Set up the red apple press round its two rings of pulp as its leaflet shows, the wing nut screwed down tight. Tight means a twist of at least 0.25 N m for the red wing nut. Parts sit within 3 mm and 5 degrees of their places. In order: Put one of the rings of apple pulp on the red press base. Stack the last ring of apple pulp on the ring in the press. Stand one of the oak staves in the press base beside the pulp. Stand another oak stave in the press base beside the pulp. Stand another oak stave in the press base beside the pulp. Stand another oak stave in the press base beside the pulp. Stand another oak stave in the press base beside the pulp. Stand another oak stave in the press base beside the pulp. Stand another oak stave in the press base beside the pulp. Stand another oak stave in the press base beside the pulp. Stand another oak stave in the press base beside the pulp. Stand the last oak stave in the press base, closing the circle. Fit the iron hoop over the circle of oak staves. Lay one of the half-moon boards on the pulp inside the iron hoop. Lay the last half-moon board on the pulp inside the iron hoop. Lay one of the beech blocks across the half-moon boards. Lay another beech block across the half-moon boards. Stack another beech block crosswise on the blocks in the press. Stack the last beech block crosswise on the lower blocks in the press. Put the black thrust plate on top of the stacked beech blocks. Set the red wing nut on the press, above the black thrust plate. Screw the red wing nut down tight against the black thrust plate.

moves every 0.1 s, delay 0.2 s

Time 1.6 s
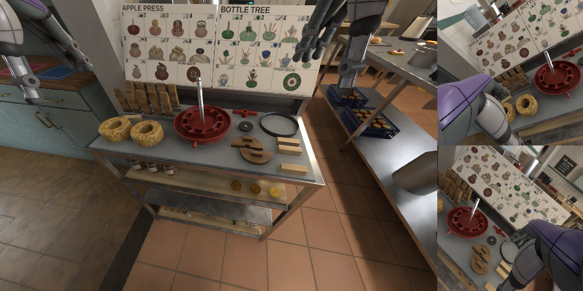C546 R534517305500600500495500600096t515488623i521606624m504606625r487607622e599508281 L435523309500600500505500400096t515512623i521394624m504394625r487393622e385524263 E498547

hold
R500497500 L500497500
R500490499e500490498 L500489499e500490499
R500481498501500500500e500482497 L500480498501500500500e501482498
R500474498e499477497 L500474498e502477498
R500470499501500500500e497476498 L500471499501500500500e504475499
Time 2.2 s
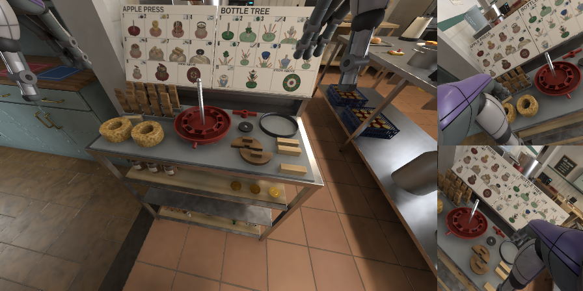C546 R534516306500600500495500600096t515488623i521606624m504606625r487607622e599509281 L435521310500600500505500400096t515512623i521394624m504394625r487393622e385525264 E498547

R500473500e497478497 L500473500e504476498
R500476499e498479496 L500476500e503478497
R500481499e499483496 L500481500e503482497
R500484500e499486496 L500484500e503486497
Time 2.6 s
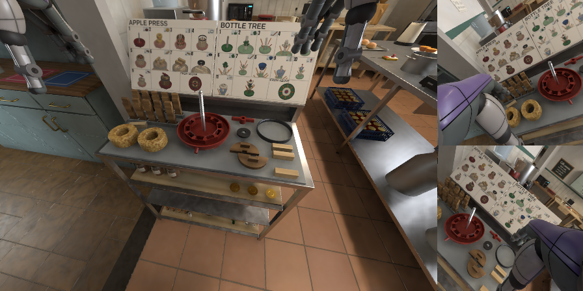C546 R534515309500600502495498600096t515488623i521606624m504606625r487607622e598510284 L435521313500600502505502400096t515512623i521394624m504394625r487393622e386526267 E498547

R500486502e499487495 L500486501e503486495
R500493503499500500500e501490494 L500493502499500500500e502489493
R500500503498500500500 L500500503498500500500
L500503502
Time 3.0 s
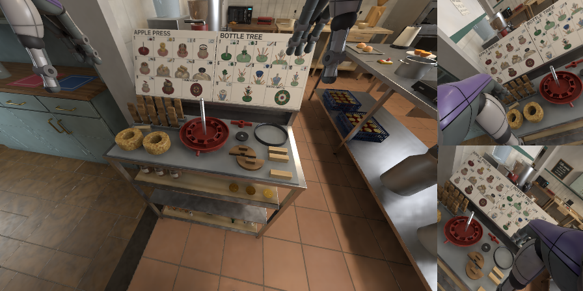C546 R533518314500600502495498600096t515488623i521606624m504606625r487607622e597512287 L435523318500600501505501400096t515512623i521394624m504394625r487393622e387528271 E498547

hold
hold
hold
hold
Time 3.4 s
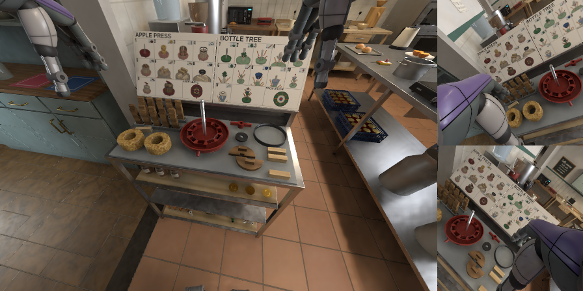C546 R533520316500600500495500600096t515488623i521606624m504606625r487607622e597513287 L435526320500600500505500400096t515512623i521394624m504394625r487393622e388529271 E498547

B505504499
B512510498
B520516498
B527521497
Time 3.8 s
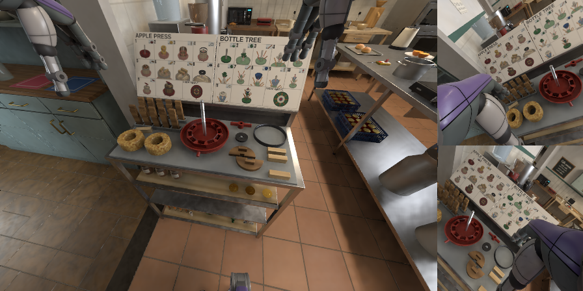C546 R533520316500600500495500600096t515488623i521606624m504606625r487607622e597513287 L435525320500600500505500400096t515512623i521394624m504394625r487393622e387529271 E498547

B532526496
B537531495
B541533495
B543534494
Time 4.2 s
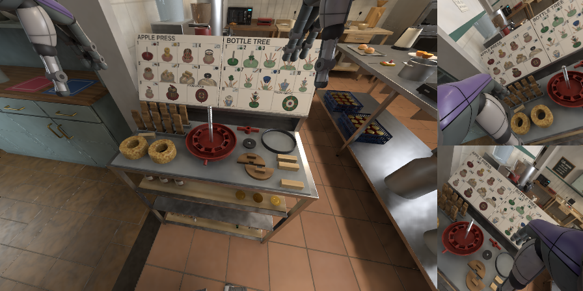C546 R533520316500600500495500600096t515488623i521606624m504606625r487607622e598513285 L435525320500600500505500400096t515512623i521394624m504394625r487393622e389529269 E498547

B544535494
R501500500 B543535494
B539531495
B535528496
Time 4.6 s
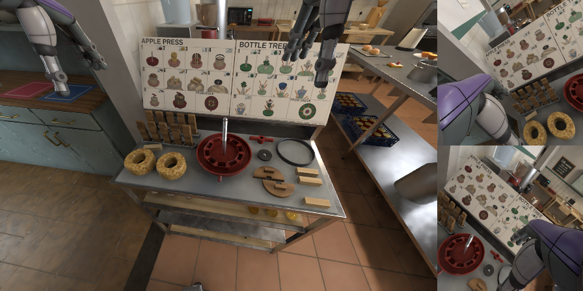C546 R533520316500600500495500600096t515488623i521606624m504606625r487607622e599513285 L435525320500600500505500400096t515512623i521394624m504394625r487393622e389529268 E498547

B531525496
B525520497
B517514498
B510508499
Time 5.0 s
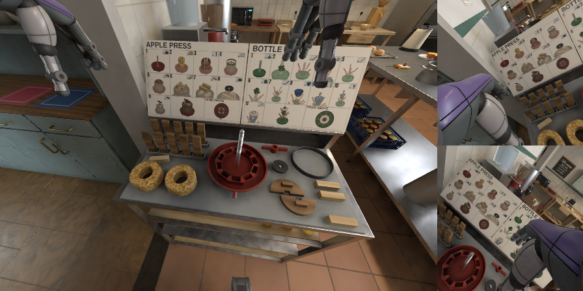C546 R533520316500600500495500600096t515488623i521606624m504606625r487607622e598513286 L435526320500600500505500400096t515512623i521394624m504394625r487393622e389529269 E498547

hold
hold
hold
hold
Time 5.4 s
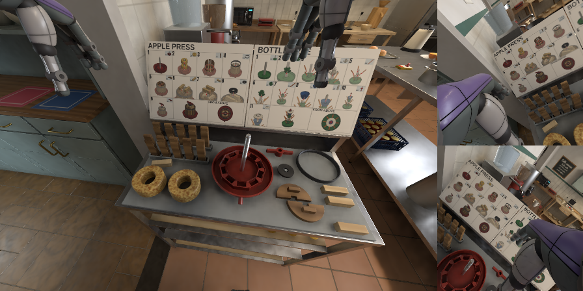C546 R533520316500600500495500600096t515488623i521606624m504606625r487607622e597513287 L435525320500600500505500400096t515512623i521394624m504394625r487393622e388529271 E498547

hold
E496496
E481482
E464467
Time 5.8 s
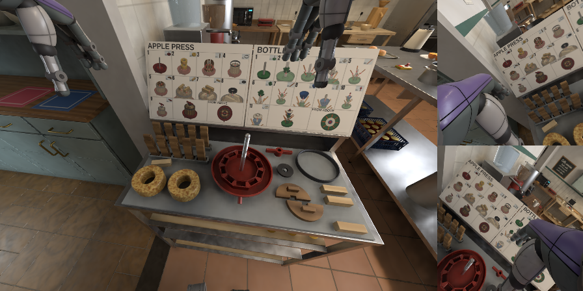C546 R533520316500600500495500600096t515488623i521606624m504606625r487607622e597513287 L435525320500600500505500400096t515512623i521394624m504394625r487393622e388529271 E498547

E459463
E470473
hold
hold
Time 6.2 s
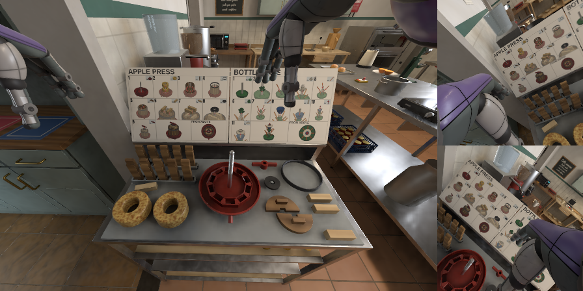C539 R521522318500600500482500598096t515488623i521606624m504606625r487607622e588516298 L423528309500600500518500402096t515512623i521394624m504394625r487393622e383531254 E490540

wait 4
Li500499500
Lt500505499i500494498m500497499r500499500
Lt499512494i500488494m500490494r500494497
Lt499518489i500480486m500482488r500490494
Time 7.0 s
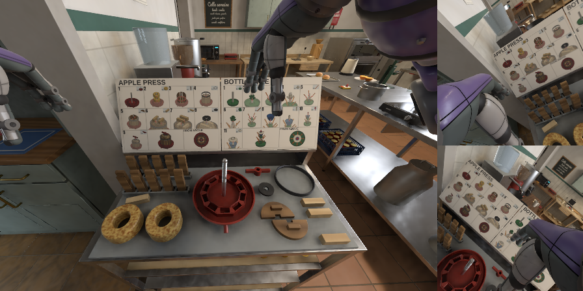C538 R518523319500600500479500598096t515488623i521606624m504606625r487607622e586516301 L421529306500600500521500402096t515512623i521394624m504394625r487393622e382532250 E488538

Lt501518486i500481485m500482486r500481487
Lt504513489m500489491r500486489
Lt502507493m500492493
Lt499503497r500493494
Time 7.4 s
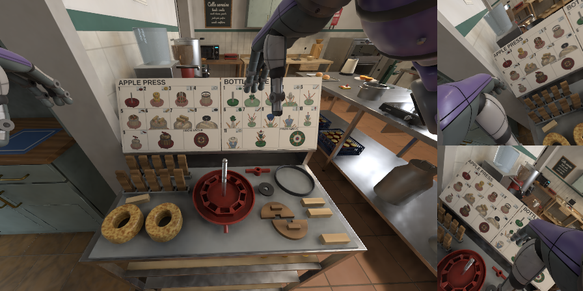C538 R518523319500600500479500598096t515488623i521606624m504606625r487607622e586516301 L421529306500600500521500402096t514529613i521376613m504378615r487383615e382532250 E488538

hold
L501503500500501499500t499497503i500504504m500504504r500504503
L506513499501502497500t500491507i500510508m500510509r500508507e495505490
L511525499502504495500t500491508i500504503m500502502r500505504e492512483
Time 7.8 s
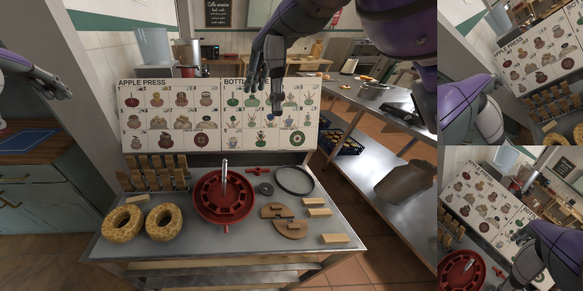C538 R518523319500600500479500598096t515488623i521606624m504606625r487607622e586516301 L421529306500600500521500402096t515536607i521370607m504370608r487370606e382532250 E488538

L516538498502507493500t500493505i500504502m500501500r500503503
L520547498502509491500t500502499i500503502m500503502r500503502
L523552498502508491500t500501499r500504503
L523552498503508491500t499500500i500503503
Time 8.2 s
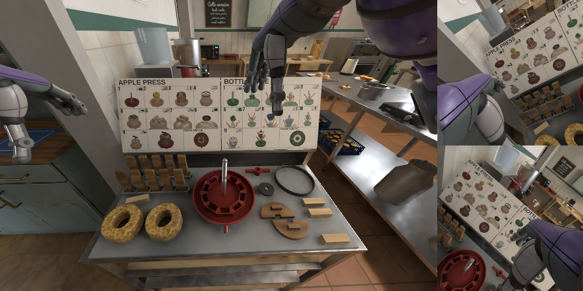C538 R519523319500600500479500598096t515488623i521606624m504606625r487607622e586516301 L426539306507600502515501401096t515527614i521377612m504375612r487377611e380537244 E488538

L523553498502508491500t500497502i500503503m500503503
L523553498501507491500i500502502
L524554498501507492500t500497502i500501501m500501500
L524554498501508492500t500492504i500506503m500504501
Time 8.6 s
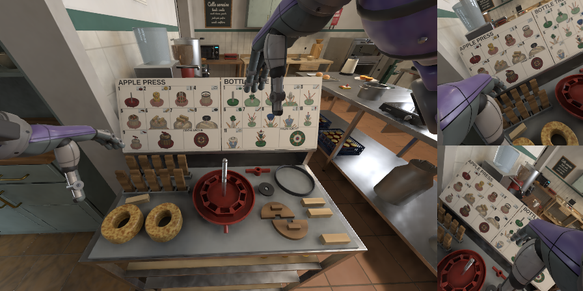C538 R519523319500600500479500598096t515488623i521606624m504606625r487607622e586516301 L436561305520598503503503400096t515527614i521381616m504380617r487381614e377548232 E488538

L524554498501508491500t500499501i500501500m500501500
L523553499501508490500
L522551499501508490500i500497498
L520546499500507491500m500499500e508519494
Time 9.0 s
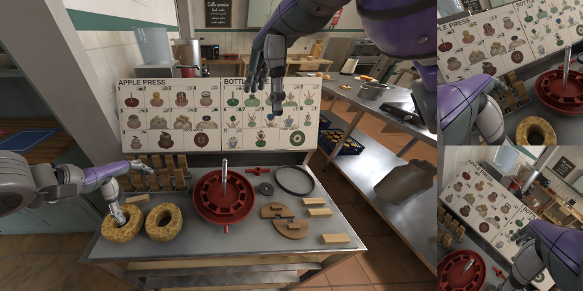C538 R519523319500600500479500598096t515488623i521606624m504606625r487607622e586516301 L447585304532595501491504400096t515521617i521385618m504383618r487381614e379558226 E488538

L515534499500505493500
L508520500500504496500
L504511500
hold
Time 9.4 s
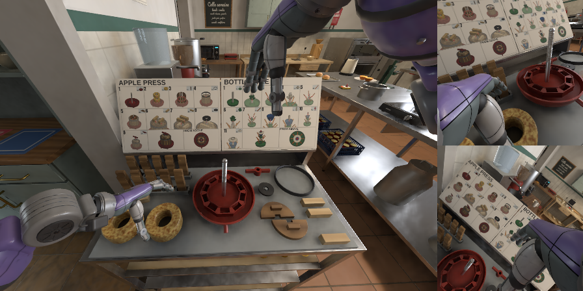C538 R518523319500600500479500598096t515488623i521606624m504606625r487607622e586516301 L456604304544590498482506402096t515524616i521382617m504382618r487381614e382566223 E488538

L500500500
hold
hold
L499510500
L499520500
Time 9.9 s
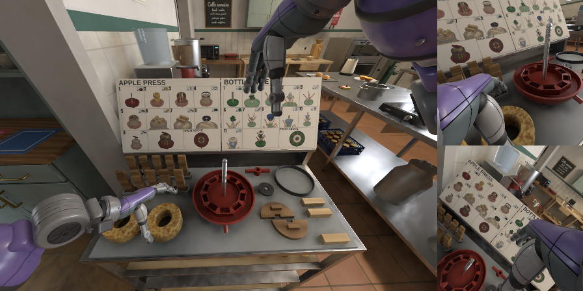C538 R518523319500600500479500598096t515488623i521606624m504606625r487607622e586517301 L457606304546589496480506402096t515524616i521382617m504382618r487381614e383568223 E488538

L500523500
L500520500501500500500
L500512500
hold
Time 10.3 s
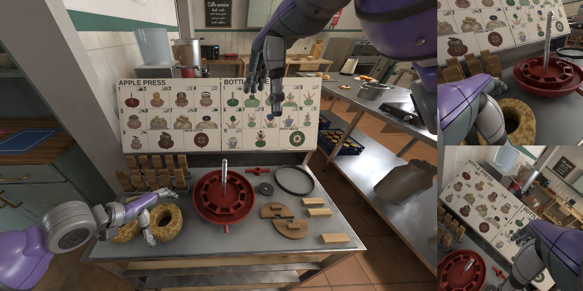C538 R518523319500600500479500598096t515488623i521606624m504606625r487607622e586517301 L457614304546589496480506402096t515524616i521382617m504382618r487381614e384570223 E488538

hold
Lt492500500i501505503m500504504r499504504
Lt488492503m500511503r499512505
Lt489484506i501505503m499512503r498512505
Lt493487504i500503502m499513502r498513504
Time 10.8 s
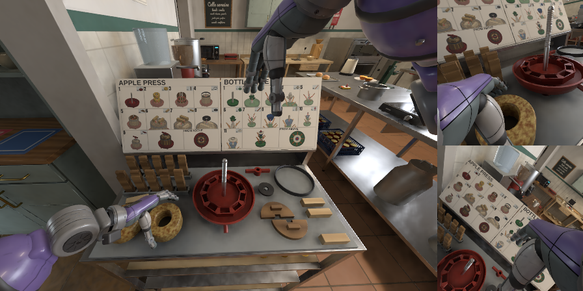C538 R518523319500600500479500598096t515488623i521606624m504606625r487607622e586517301 L457616304546589497480507402096t511524616i522384618m504383620r487382616e384571222 E488538

Lt498483505m499509503r499513503
Lt500473505i500500501m500509502r500513502
Lt500473505i500498500m500510502r500513502
Lt499475504i500497499
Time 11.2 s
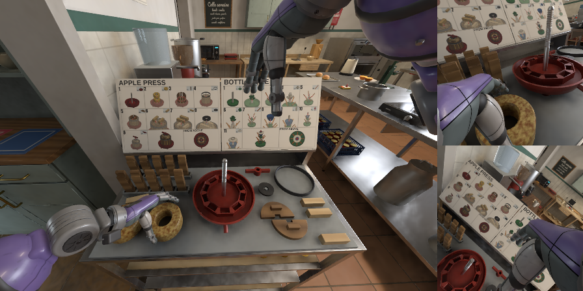C538 R518523319500600500479500598096t515488623i521606624m504606625r487607622e586517301 L457616304546589497480507402096t503512621i522388621m503395623r485397621e384571222 E488538

Lt498478503i501495498m500512501
Lt497478503m500513501
Li500496498r502513502
Li500497499
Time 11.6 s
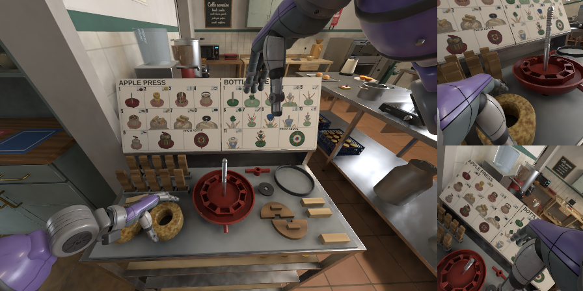C538 R518523319500600500479500598096t515488623i521606624m504606625r487607622e586517301 L457616304546589497480508402096t504508623i522384619m503393623r483396620e384571222 E488538

L500500500
L500493501
L501484501499501499500
L505471502
L510461502500500500500
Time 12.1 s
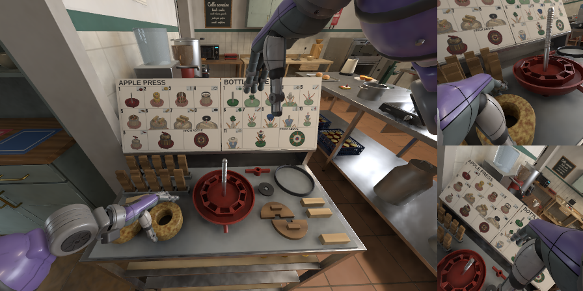C538 R518523319500600500479500598096t515488623i521606624m504606625r487607622e586517301 L457614304546589497480507402096t503509622i523381618m502393623r483396620e384571222 E488538

L519452505
L527446508
L532446510
L534448512
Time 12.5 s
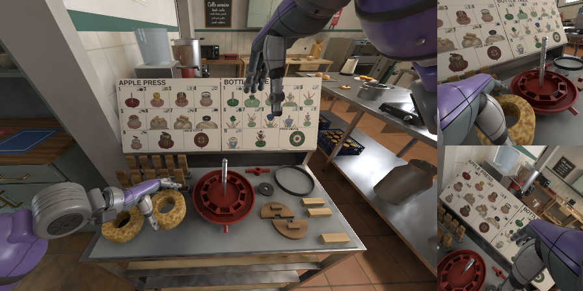C538 R518523319500600500479500598096t515488623i521606624m504606625r487607622e586516301 L463597306546589497480507402096t502509622i523382618m502393623r483396620e384569228 E488538

L536449514500501500500
L537451517e528487560
L540457521500502500500e533482559
L542464524
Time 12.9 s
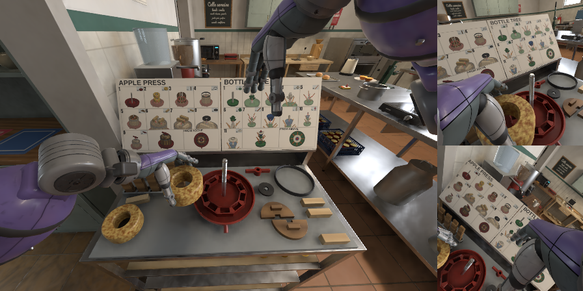C538 R518523319500600500479500598096t515488623i521606624m504606625r487607622e586516301 L478574311546589496479506402096t502509622i523382618m502393623r483396620e392569249 E488538

L543474526500502500500
L542483526501502500500
L534492521501502500500
L522498514
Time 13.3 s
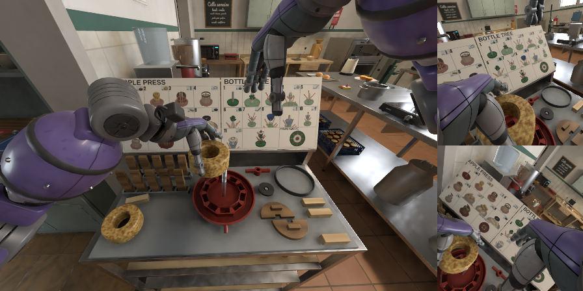C538 R519523319500600500479500598096t515488623i521606624m504606625r487607622e586516301 L496561322546589494476505403096t502509622i523382618m502393623r483396620e408562273 E488538

L511500508501501499500
L503500503
hold
hold
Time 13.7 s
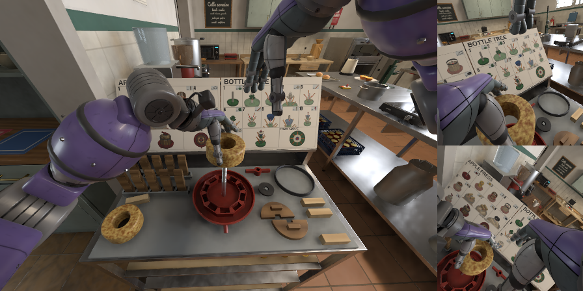C538 R518523319500600500479500598096t515488623i521606624m504606625r487607622e586516301 L505559327546589493474506404096t502509622i523382618m502393623r483396620e418559280 E488538

hold
L499502498500500499500
L499506496500500498500
L499517496
L499527498
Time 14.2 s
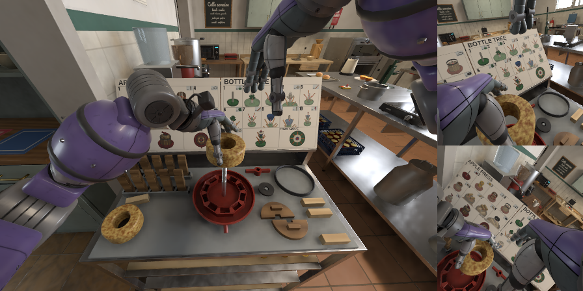C538 R518523319500600500479500598096t515488623i521606624m504606625r487607622e586516301 L505560327546588494474507404096t502509622i523382618m502393623r483396620e418560279 E488538

L499536500
L500541500
L500544500
L500544500e496520483
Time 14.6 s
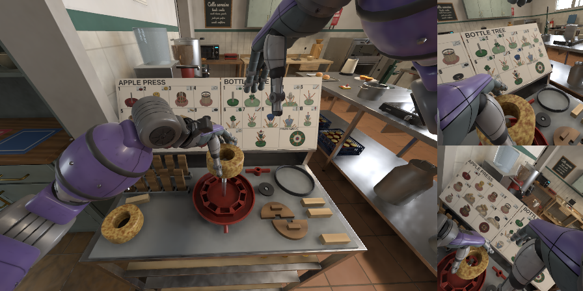C538 R519523319500600500479500598096t515488623i521606624m504606625r487607622e586516301 L504571326548588494474507404096t502509622i523382618m502393623r483396620e416568275 E488538

L499544499e497518484
L499543499e498518484
L500534499e500514487
L500524500e501510491
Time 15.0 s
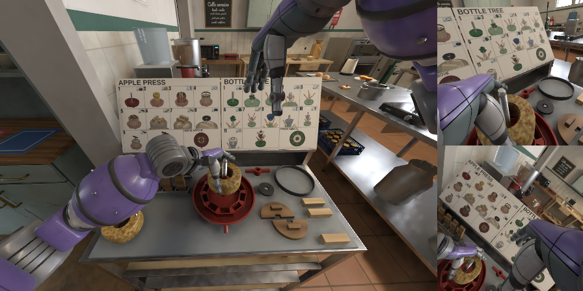C538 R518523319500600500479500598096t515488623i521606624m504606625r487607622e586516301 L504591326547588494474507404096t502509622i523382618m502393623r483396620e415577267 E488538

L500518500e501507493
L499515500e500505495
L499510500
L500509500
